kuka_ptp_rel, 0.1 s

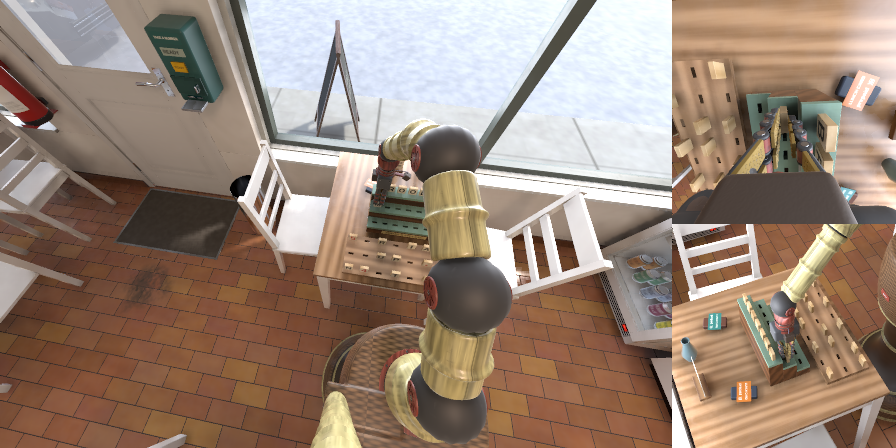R joints -11 40 25 72 0 44 -79, 699 133 889, -1 0 -100, 100 0 -1, 11. Torso joints 282. Base. Camera 47 205 1756, 50 9 -86, 18 -98 0

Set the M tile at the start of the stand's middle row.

PTP_REL {A1 0.01, A2 0.24, A3 -0.57, A4 0.45, A5 0.03, A6 -0.13, A7 -0.04}
GRIP(26.0)
